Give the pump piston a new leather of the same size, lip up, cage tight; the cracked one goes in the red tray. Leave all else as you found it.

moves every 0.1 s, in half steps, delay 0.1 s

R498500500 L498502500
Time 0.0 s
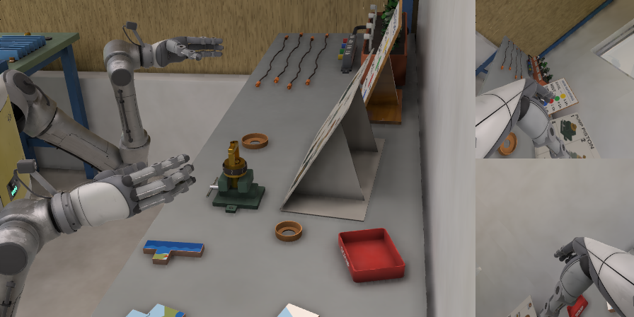C527 R460609456566497575572473436104t509490633i525612635m507613635r489613631e375693408 L472611618591503459459492409104t509510633i525388635m507387635r489387631e409696615

hold
Lr499511501
L498500502r499545493
Li501500500r500563468
Lr501553444
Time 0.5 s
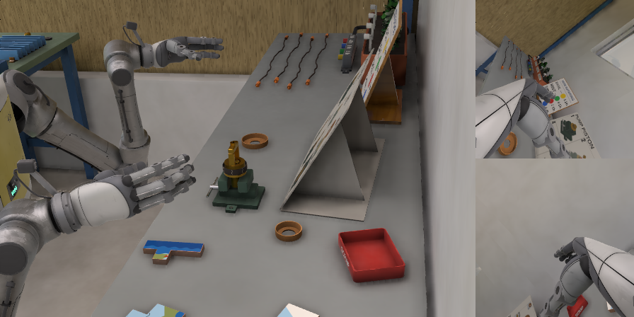C527 R460609456566497575572473436104t509490633i525612635m507613635r489613631e375693407 L473611618591503459459492409104t509510633i525388635m507387635r487418629e409696615

Lr502524450
hold
Lr500500492
Lr500500498
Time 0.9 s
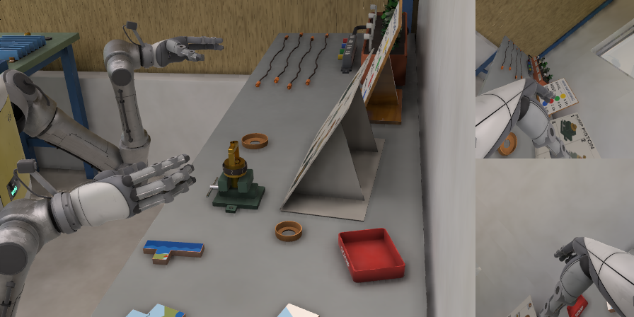C527 R460609456566497575572473436104t509490633i525612635m507613635r489613631e375693407 L473611618591503459459492409104t509510633i526388635m507387635r489457573e409696615

B500505495
B501518482
B503534466
B504546454
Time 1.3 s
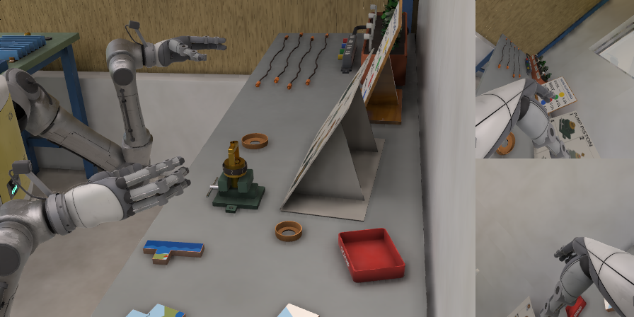C527 R457609456569497573569474433104t509490633i525612635m507613635r489613631e372693410 L475611617590503456456492410104t509510633i526388635m507387635r489457572e410696616

B504549451
B504543456
B503531469
B501514485
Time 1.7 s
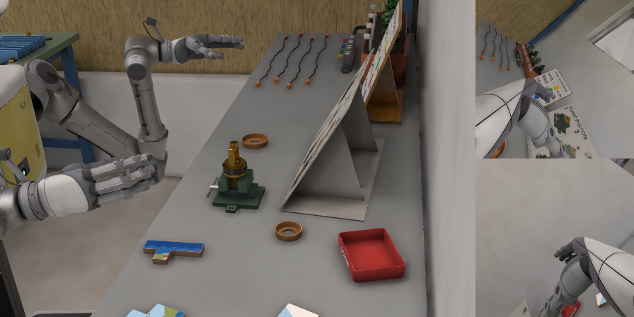C527 R446609460578497563560473425104t509490633i525612635m507613635r489613631e355693425 L485611618583503444445492417104t509510633i526388635m507387635r489457572e421696624

hold
hold
hold
hold
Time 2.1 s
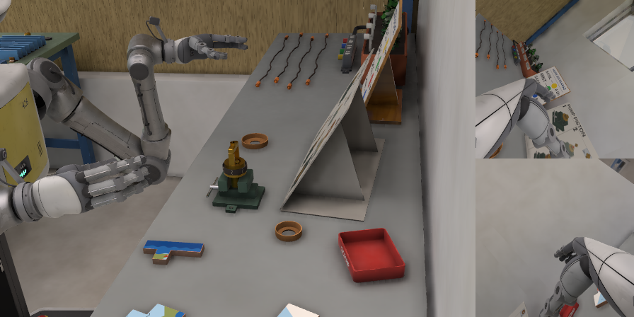C527 R445609460579497562559473424104t509490633i525612635m507613635r489613631e352693428 L487611616582503443444492418104t509510633i526388635m507387635r489457572e423696625

hold
hold
L500504490509506502500t501496501i500502501m500502500
L500506480517512505500t501493501i500506501m500505500
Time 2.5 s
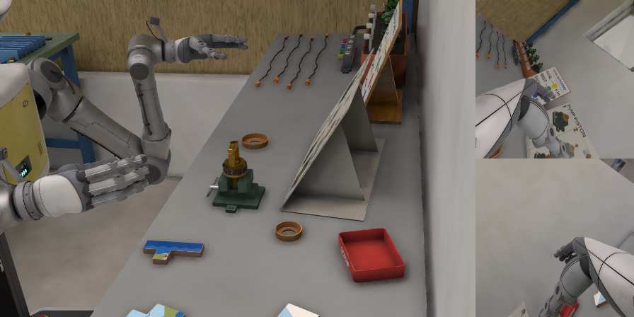C527 R445609460579497562559473424104t509490633i525612635m507613635r489613631e352693428 L487611616582503443443492418104t509510633i526388635m507387635r489457572e423696625

L502508469524516507500t501491500i500509500m500508500
L503510463526518509500t502490500i500508499m500510500
L502512461529520511500t502490500i500505498m500511500
L502512461531520510500t502490500i500505499m500511500
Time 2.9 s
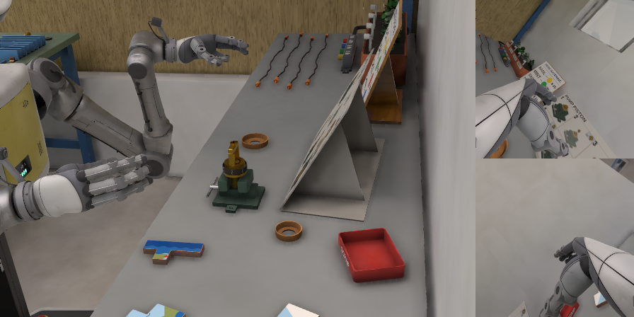C527 R445609460579497562559473424104t509490633i525612635m507613635r489613631e352693428 L487614609574519436434503425084t511498634i526399636m506397635r489457572e425694630

L502510461531520510500t502490500i500507500m500511500
L504510458531520510500t502489500i500510500m500511500
L504510458531520510500t501491500i500511500m500511500
L502510459529520511500t501497500i500511500m500505500e523466522
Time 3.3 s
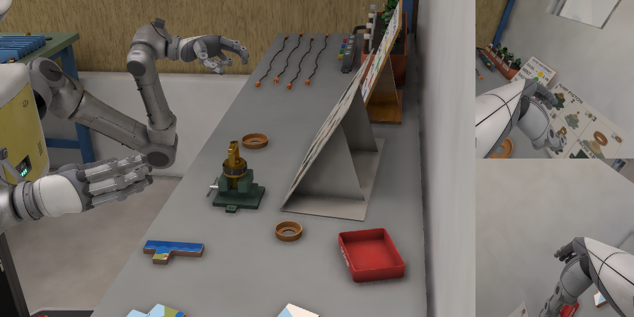C527 R445609460579497562559473424104t509490633i525612635m507613635r489613631e352693428 L488617600563539432424513437059t513485634i526408635m506412635r489457572e429688634

L502510461529520511500t500498500i500505500m500504500
L504510458531522510500i500501500r500500499
L504510458531520510500t501488499i500504500m500507499r500500497
L503510456531520510500t500499500i500502500m501500500r500500499
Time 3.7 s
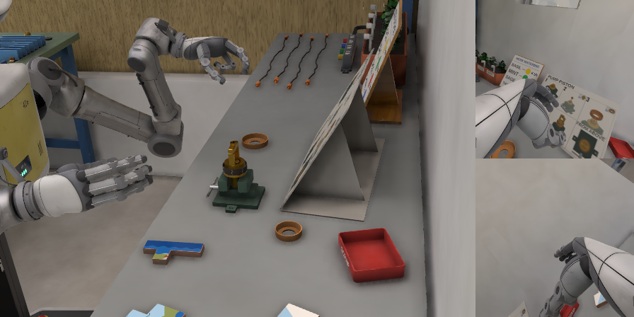C527 R445609460579497562559473424104t509490633i525612635m507613635r489613631e352693428 L488620591549558435414520453050t513482634i526415635m506417635r489457571e434681638

L503510456529520511500t500494500i500504500m500502500e524454520
L503510456529520511500t499505500i500499500m500497500r500500501e523444534
L504510458528520509500m500498500r500500501e522438538
L503510456528520509500e522436536
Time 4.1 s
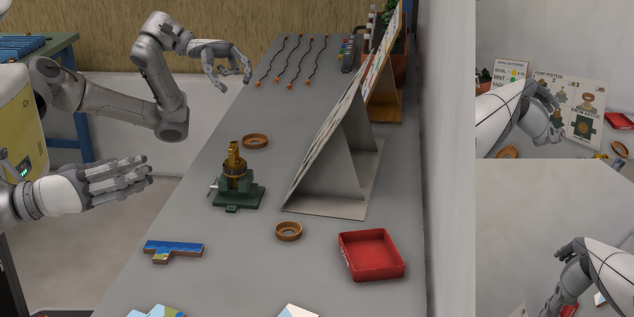C527 R445609460579497562559473424104t509490633i525612635m507613635r489613631e352693428 L489623582536575444407522470044t514479634i526418635m507418635r489457571e439671642

L503510456529522511500e522434528
L503510456529522511500e522430520
L503510454529520511500e523426514
L503512454528520509500e522424508
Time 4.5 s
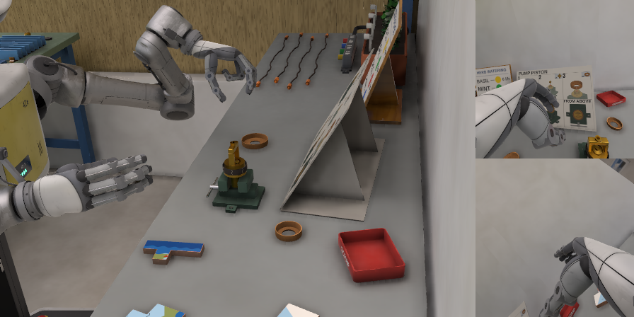C527 R445609460579497562559473424104t509490633i525612635m507613635r489613631e352693428 L490626573522588457403519489048t513481634i526417635m507417635r489457571e444657647

L503512454528520509500e522426498
L503512454529520511500e522424489
L503510453529520511500e521424483
L503512453528520509500e518426480
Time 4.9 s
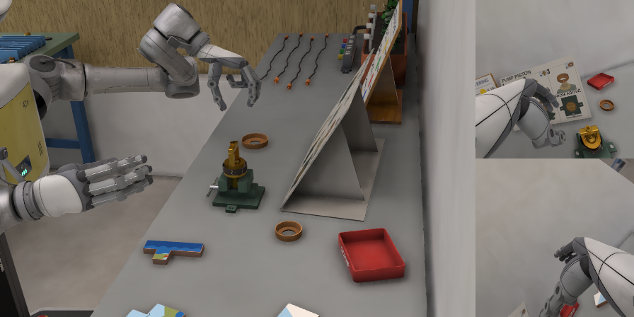C527 R445609460579497562559473424104t509490633i525612635m507613635r489613631e352693428 L490629563510596476401512507048t513481634i526417635m507417635r489457571e449641647

L503512453528520509500e517426474
L503512454526520509500e516428468
L501510465520516506500e511444475
L499506476513510504500e505460483
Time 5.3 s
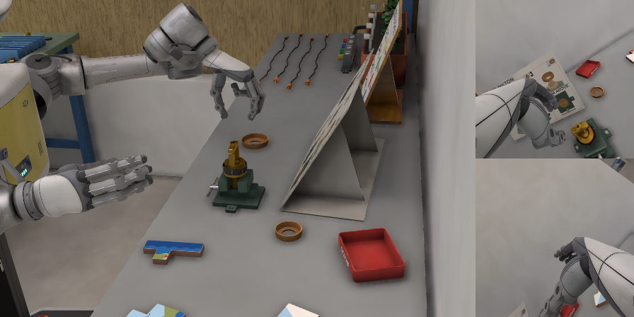C527 R445609460579497562559473424104t509490633i525612635m507613635r489613631e352693428 L491632555502600496403502522048t513482634i526417635m507417635r489457571e453625641

L500504488507506503500
hold
hold
hold
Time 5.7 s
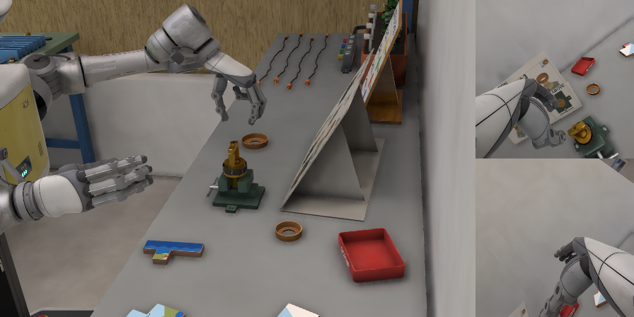C527 R445609460579497562559473424104t509490633i525612635m507613635r489613631e353693427 L491632552500600500403500526048t513482634i526417635m507417635r489457571e454620639

hold
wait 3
L496502503
hold
hold
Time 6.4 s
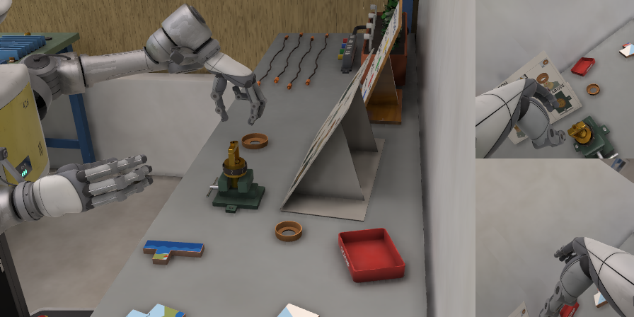C527 R445609460579497562559473424104t509490633i525612635m507613635r489613631e353693427 L491632552500600500403500526048t513482634i526417635m507417635r489457571e453620639

hold
L489524496500498500500t501496500i500503500m500503500e496488513
L482548491t501495500i500505500m500505500e496496511
L478556490e500518508
L480556492t501497500i500505500m500505500e500530502
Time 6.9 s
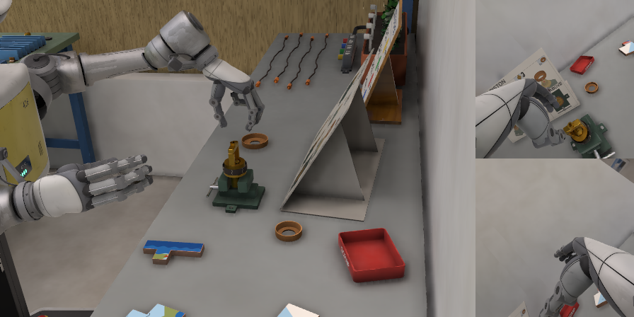C527 R445609460579497562559473424104t509490633i525612635m507613635r489613631e352693428 L489637551500600500403500525043t514479634i526420635m507420635r489457571e453619641

L489550496500498500500t500497500i500504500m500505500
L494538499i500504500m500505500
L496522501t500497500i500504500m500505500
Lt500497500i500504500m500505500
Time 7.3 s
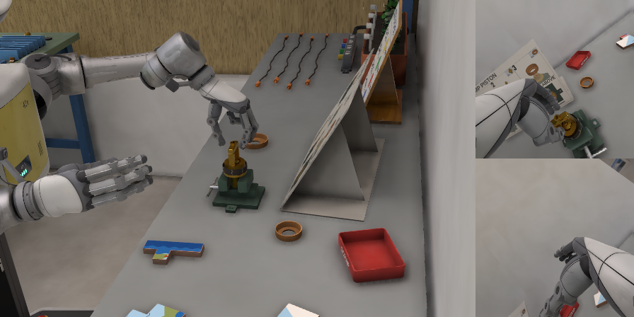C527 R445609460579497562559473424104t509490633i525612635m507613635r489613631e352693428 L486647550500600500403500524034t514475634i526425635m507426635r489457571e453625641

Lt500497500i500504500m500505500
Lt500497500i500504500m500505500
Lt501497500i500504500m500505500
Lt501497500i500504500m500505500
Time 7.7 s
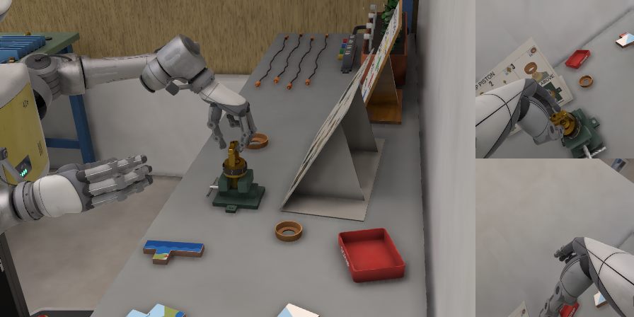C527 R445609460579497562559473424104t509490633i525612635m507613635r489613631e352693428 L486648550500600500403500524025t515472634i526430635m507432635r489457571e453626641

Lt501496500i500505500m500501500
Li500505500m500499499
Lt501496500i500505500m500499499
L498502500500496500500i500499500
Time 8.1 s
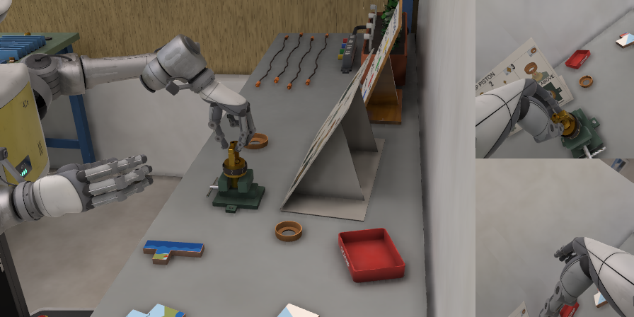C527 R445609460579497562559473424104t509490633i525612635m507613635r489613631e352693428 L486648550500600500403500524018t516468634i526435636m507434635r489457571e453626641

L498502500500474500500t501497500i500499499e505474487
L496502501500452500500t500497500e506438480
L496500501500442498500t500497501m500499501e505414473
L498498500500440500500t500497500e503410463
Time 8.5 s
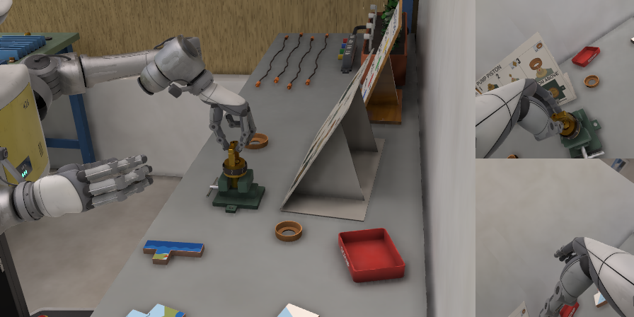C527 R445609460579497562559473424104t509490633i525612635m507613635r489613631e353694427 L486648550500600500400500506015t516464634i526434635m507432635r489457571e454620639

L498500502500440500500t500501500m500501500e499408453
L498502502500442500500t501485495i498507498m499510496r500500498e494408448
L496500503502442500500t503470487i497514495m499517492r500500497e489408445
L496498503500446500500t505462480i497518492m499521489r500500497e487422445
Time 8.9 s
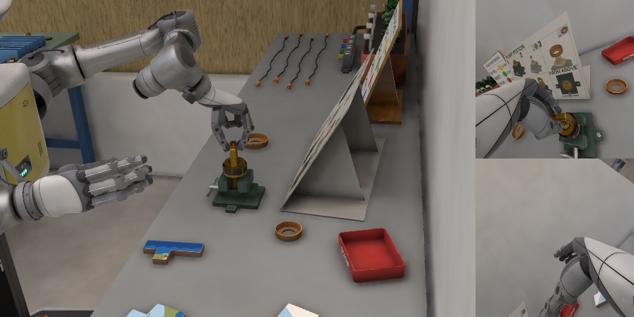C527 R445609460579497562559473424104t509490633i525612635m507613635r489613631e352693428 L486648550500600500407500464013t516463634i526436635m507431636r489457571e453600630

L498498502500466500500t504464481r500500497e489450466
Lt504464481i497518492r500500497
Lt503471487i497513495m497516493r500500497
Lt502475489i498511496m496514494r500499497
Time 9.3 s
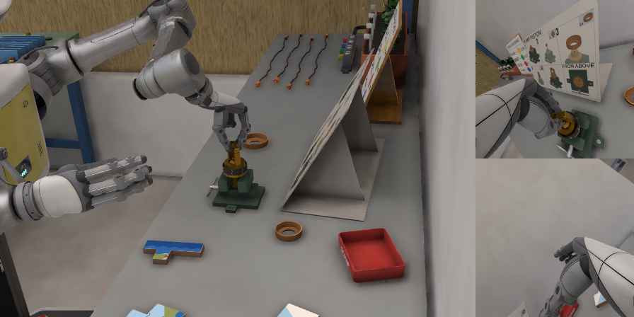C527 R445609460579497562559473424104t509490633i525612635m507613635r489613631e352693427 L486648550500600500419500441008t517460633i526437634m510434635r489457567e451590623

Lt502480492i499509497m498510496r500500498
Lt500494498i500503499m501503499r500500501
Lt500500499i500500499m501500500
Lt500501500m501499500r500500502
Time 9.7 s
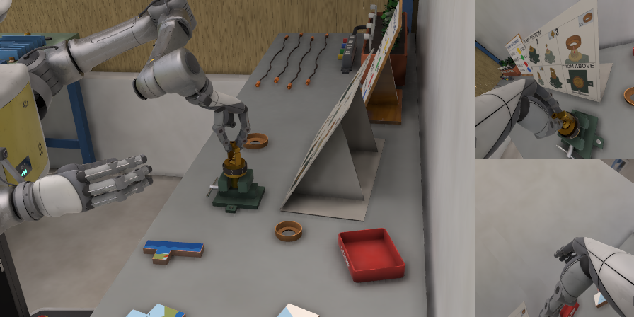C527 R445609460579497562559473424104t509490633i525612635m507613635r489613631e352693427 L486648550500600500419500441010t517461634i526437634m508433635r489456564e451589623

Li500499500
Lm501499499
Lt500502499i500497500m501497499
Lt499509500i500492501m500493500r500500502
Lt498514500i500488501m499490501r500500503
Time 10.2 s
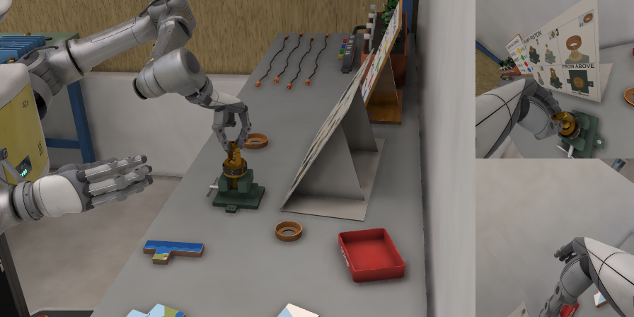C527 R445609460579497562559473424104t509490633i525612635m507613635r489613631e352693428 L486648550500600500419500441014t516463634i526435634m510431634r489456566e451589623

Lt498513501i500486501m498489501r500500504
Lt498511500i500488500m498490500
Lt499506500i500493500m498494500r500500502
Li500498500m499498500
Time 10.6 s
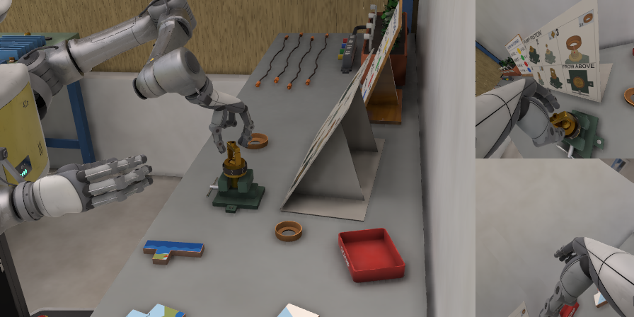C527 R445609460579497562559473424104t509490633i525612635m507613635r489613631e352693428 L486648550500600500419500441043t514478634i526419635m508419635r489456570e451589623

hold
L504502499498500502500m500501500
L527504494494500509500e497488495
L550508494487498517500e497492496
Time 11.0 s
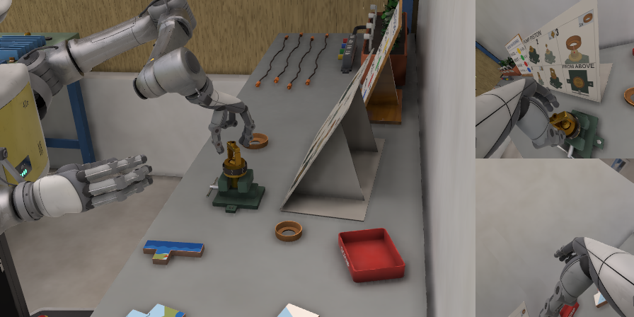C527 R445609460579497562559473424104t509490633i525612635m507613635r489613631e352693427 L487648550499600500419499441048t513481634i526417635m507417635r489456571e451590623

L554506505484498520500e502508510
L545508522483498518500e503516524
L532504536490498510500e500512533
L517500544t501496500e497506535
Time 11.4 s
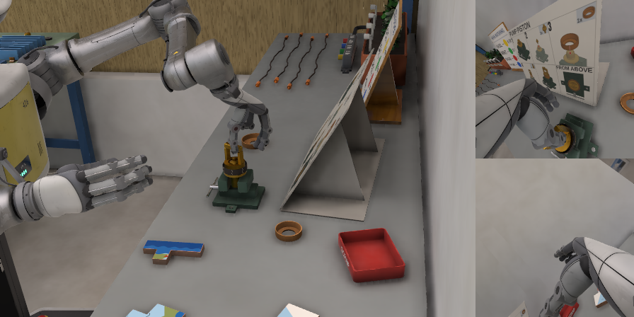C527 R445609460579497562559473424104t509490633i525612635m507613635r489613631e352693428 L496650550486598490421483441052t513485634i526417635m507417635r489456571e451590624

L497500544t501495500
L478500541500498500500t501495500
L463500530t500498500
L456500513
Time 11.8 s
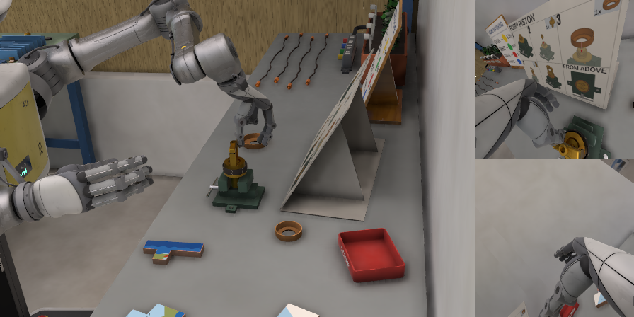C527 R445609460579497562559473424104t509490633i525612635m507613635r489613631e352693428 L497650558484598488422480440045t514478634i526417635m507417635r489456571e450590632

L458500492500500500500t500503500
L464500475500498500500t499505501
L480500463t499506501
L496502458t499507501
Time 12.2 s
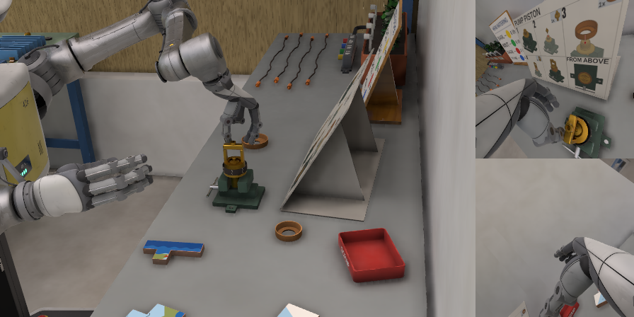C527 R445609460579497562559473424104t509490633i525612635m507613635r489613631e352693428 L489649558485598488423480439043t514476634i526417635m507417635r489456571e449589633

L515500462t499506500
L529500472500498500500
L539500490
L540500508
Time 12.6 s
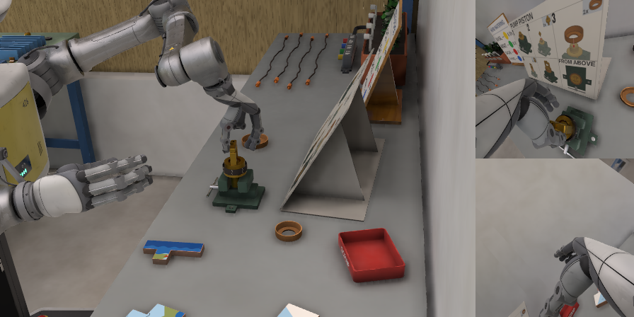C527 R445609460579497562559473424104t509490633i525612635m507613635r489613631e352693428 L491649550484598488423480439052t513485634i526417635m507417635r489456571e451590625

L532500526500498498500t501497500e498500511
L520500539500496498500t501495500e495498526
L501500545t501493500e493496536
L484500544t501492500
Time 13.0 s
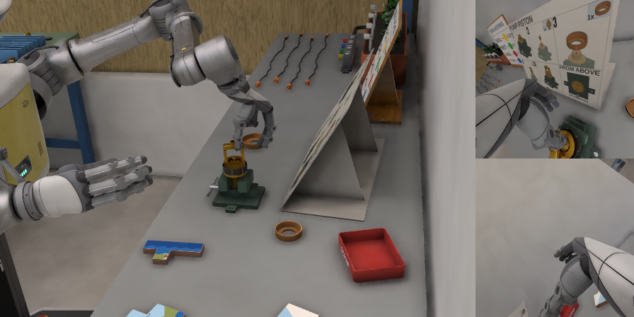C527 R445609460579497562559473424104t509490633i525612635m507613635r489613631e352693428 L498649553485598488424480438054t512487634i526417635m507417635r489456571e451591626

L467502537500500500500t501494499
L455500521t500499500
L455500499500498500500
L462500481t499504500
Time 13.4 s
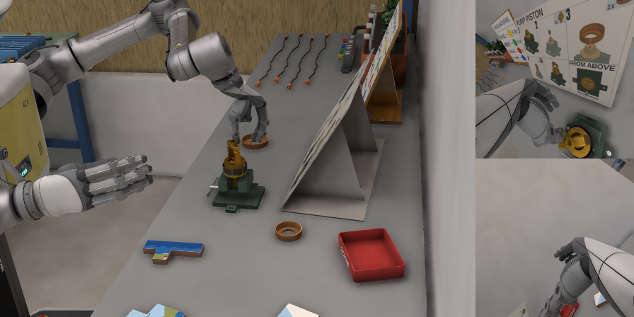C527 R445609460579497562559473424104t509490633i525612635m507613635r489613631e352693428 L493649560486598487425480437043t514476633i526417635m507417635r489456571e449589634

L475502466t499505500
L490500459500500502500t499507500
L508500460t499507501
L524500467500498500500t499506501
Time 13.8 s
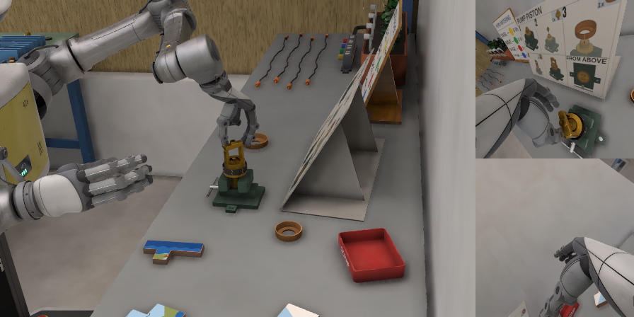C527 R445609460579497562559473424104t509490633i525612635m507613635r489613631e352693428 L488649554485598487426480436045t514478633i526417635m507417635r489456571e450589630

L535500483
L541500502
L535500522500498498500t500498500
L526500536500496498500t501496500
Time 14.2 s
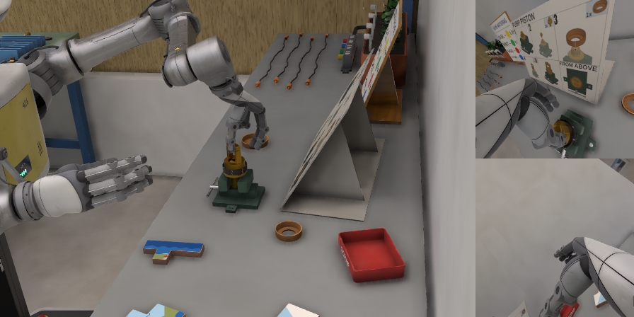C527 R445609460579497562559473424104t509490633i525612635m507613635r489613631e352693428 L495649550485598487426480436054t512487634i526417635m507417635r489456571e451590624

L509500543t501494499e492494532
L491500545500498500500t501492499
L471500540500498500500t501492499
L458500527
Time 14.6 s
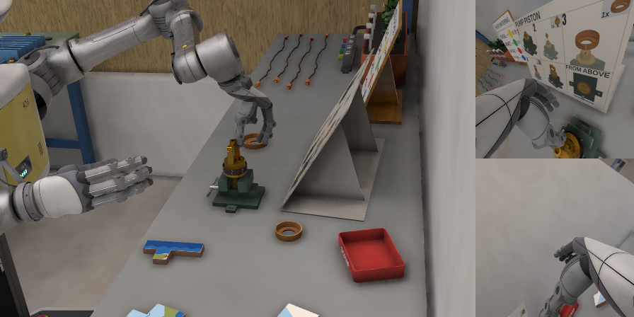C527 R445609460579497562559473424104t509490633i525612635m507613635r489613631e352693427 L498649557485598487428480434048t513481634i526417635m507417635r489456571e450590629

L456500505
L458500486500500500500
L469500469t499504501
L482500463500498502500t499506501
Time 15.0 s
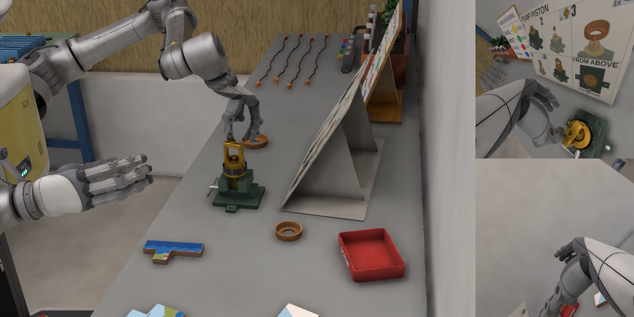C527 R445609460579497562559473424104t509490633i525612635m507613635r489613631e352693428 L490649559486598486428480433043t514476633i526417635m507417635r489456571e449588633

L502502461t499507501
L519500464502498498500t499506501
L532496475508498490500
L530494488515498485500e500486457
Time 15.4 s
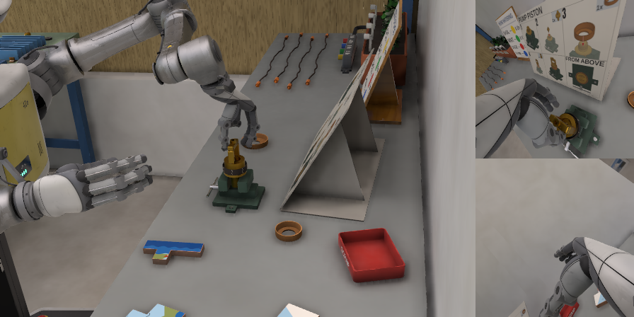C527 R445609460579497562559473424104t509490633i525612635m507613635r489613631e352693427 L490648551486598487429481433049t513482634i526417635m507417635r489456571e450589625

L497494496518498480500t500499500e491464463
L469494500516500480500e484452473
L472496502510500488500t500498499e488468482
L488500502
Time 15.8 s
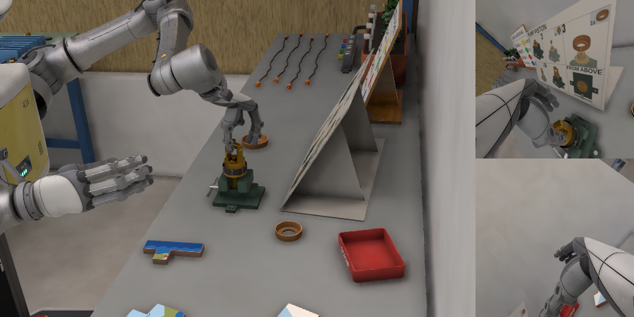C527 R445609460579497562559473424104t509490633i525612635m507613635r489613631e352693428 L491647550499600498428498431050t513483635i526417635m507417635r489456571e449582618

hold
L498500502500500500500
hold
hold
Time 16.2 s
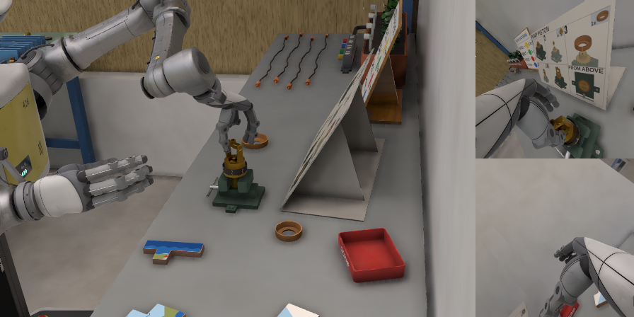C527 R445609460579497562559473424104t509490633i525612635m507613635r489613631e352693428 L490647550500600500428500431049t513482634i526417635m507417635r489456571e448581617

hold
hold
L484498501t500499500i500502500m500502500
L474498501t501496500i500505500m500505500e492482500
L478498502m500505500e491480498
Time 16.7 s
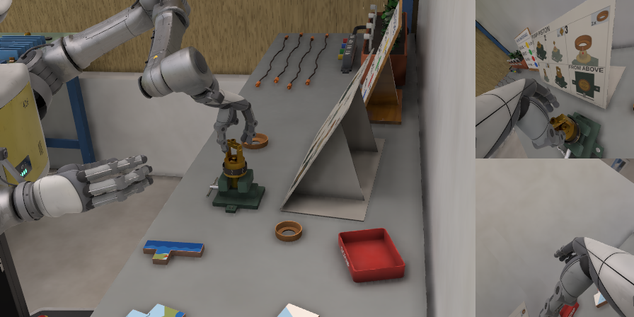C527 R445609460579497562559473424104t509490633i525612635m507613635r489613631e352693428 L488647550500600500428500431047t513481634i526418635m507418635r489456571e448581617

Lt501496500i500505500m500505500e495490497
Lt500497500i500504500m500505500
Lt500497500i500504500m500505500
Lt500497500i500504500m500505500
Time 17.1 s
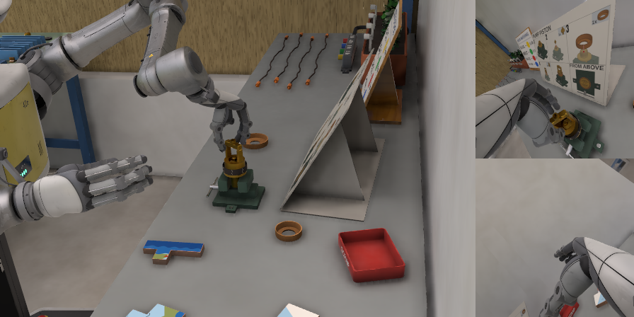C527 R445609460579497562559473424104t509490633i525612635m507613635r489613631e352693428 L486647550500600500428500431036t514477634i526424635m507425635r489456571e447578617

Lt501497500i500504500m500505500
Ri499500500m500495500r500499500 Lt501497500i500504500m500505500
Ri496500500m499469495r499481501 Lt501497500i500505500m500505500
Ri494500500m499443473r499449488 Lt500497500i500505500m500505500
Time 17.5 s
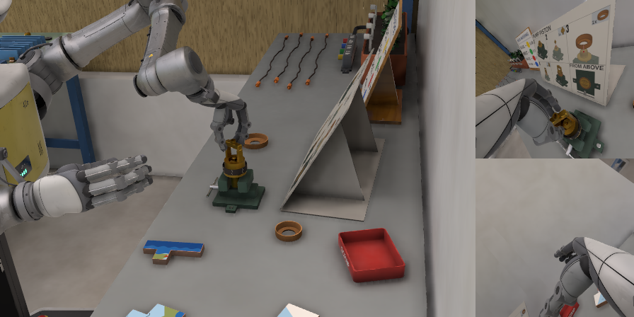C527 R445609460579497562559473424104t509490633i524612635m506609635r489612631e352693428 L486647550500600500428500431027t515473634i526429635m507431635r489456571e447578617

Ri493500499m500445454r500434456 Lt501497500i500505500m500505500
Rm501469453r501455445 Lt501496500i500505500m500505500
Rm501491477r502483458 Li500505500m500501500
Rm501497492r501499481 Lt501496501i500505500m500499500
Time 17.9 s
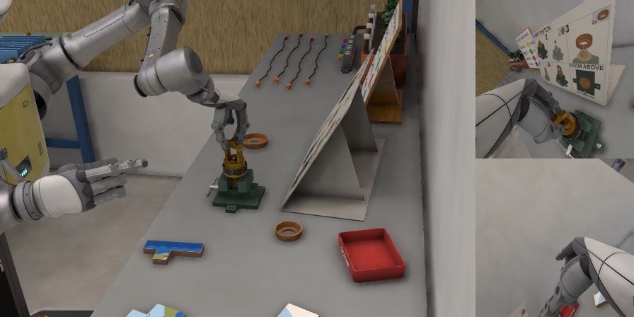C527 R445609460579497562559473424072t509490633i517608636m506548586r488544583e352693428 L486647550500600500428500431017t515469634i526435635m507436636r489456571e447578617

Rm500499496r501500493 Lt501496501i499500500
Lt501496501i500499500
Lt501494500
Lt501493500
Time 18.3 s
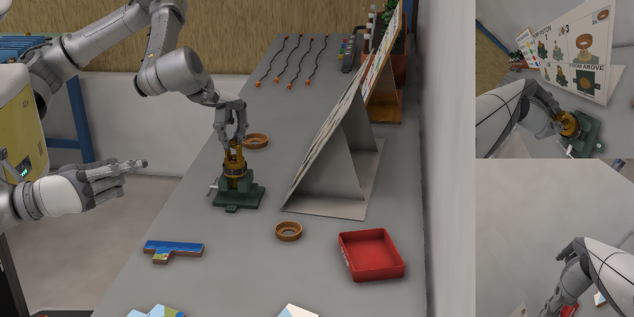C527 R445609460579497562559473424071t509490633i517608636m507547581r490544572e352693428 L486647550500600500428500431014t516465635i526436636m507435636r489456571e447578617

Lt501493500
Lt501493498i499506498m500505498
Lt501486494i498511496m499509496r500500497
Lt502478490i497514495m499513494
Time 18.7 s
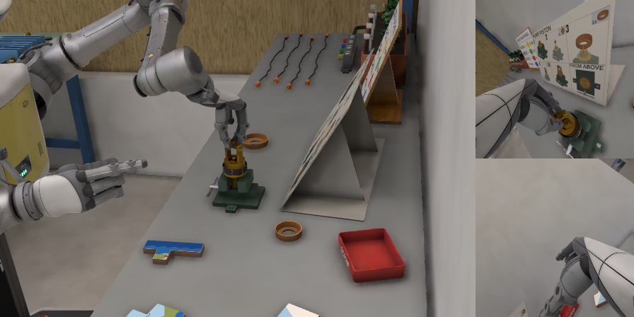C527 R445609460579497562559473424071t509490633i517608636m507547581r490543572e352693428 L486647550500600500428500431010t516462635i526435636m507435636r489456571e447578617

Lt502477491r500500497
Rt501503501i500502500 Lt502477491r500500497
R507492523497498505500t501506501i500499500 L498488500t502477491r500500497
R521482553493496514500t502509501i500495500 L498472500t502477491r500500497
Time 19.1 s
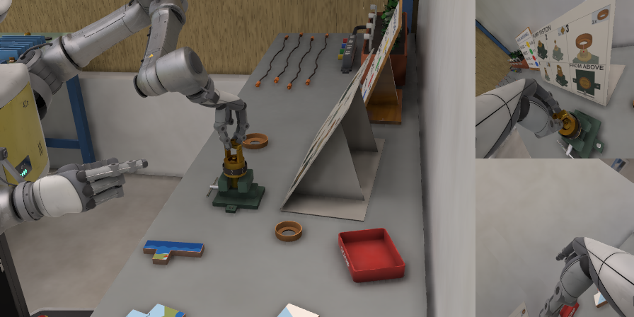C527 R445609460579497562559474424070t509491633i517609635m507547581r490543572e352693428 L486647550500600500428500431009t517461634i525437635m507437635r489456567e447578617

R535478581486496521500t502510500i500491500 L498460502t502477491r500499497
R540484596482496524500t502510500i500490500 L499456504t502477492m500510496r500499497e484468499
R543500602481496526500t500501500i500499500e620392468 L495452517500502500500t502478492r500499497e473450507
R541516600481496528500t500513500i500487500m500500498r500500498e616402487 L491450535500506500500t502477491e469452531
